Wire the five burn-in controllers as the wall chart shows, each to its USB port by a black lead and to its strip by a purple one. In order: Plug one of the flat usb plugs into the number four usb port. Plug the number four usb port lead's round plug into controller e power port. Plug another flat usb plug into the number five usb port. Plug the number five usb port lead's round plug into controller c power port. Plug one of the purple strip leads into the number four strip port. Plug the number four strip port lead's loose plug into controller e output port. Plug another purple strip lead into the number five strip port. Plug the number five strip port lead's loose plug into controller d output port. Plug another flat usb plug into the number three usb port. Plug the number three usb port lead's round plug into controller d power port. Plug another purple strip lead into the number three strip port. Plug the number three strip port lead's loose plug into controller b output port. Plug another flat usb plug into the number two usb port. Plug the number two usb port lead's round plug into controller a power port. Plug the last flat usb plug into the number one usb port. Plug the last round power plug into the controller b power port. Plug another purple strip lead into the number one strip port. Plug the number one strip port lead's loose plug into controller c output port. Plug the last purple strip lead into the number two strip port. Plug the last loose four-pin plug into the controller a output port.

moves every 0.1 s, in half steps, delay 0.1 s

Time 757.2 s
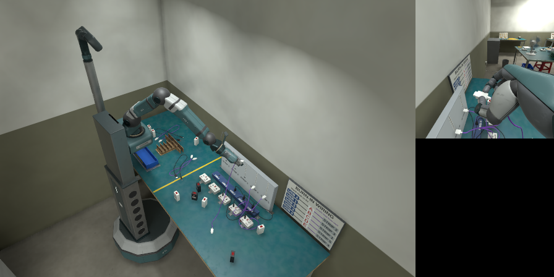C540 R554806558562574525544493410004t519533608i518559610m506545563e440722599

R535556581500486502500
R531568572498486502500
R528580565498486502500
R523588558498488502500
R516592551498490500500
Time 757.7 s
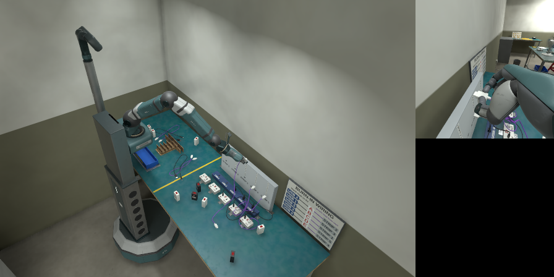C540 R562825576557576531555493417004t519533608i518559610m506545563e450732603

R506594537498492500500
R495596519
R481598503
R471598491500502500500
R466600484498502502500
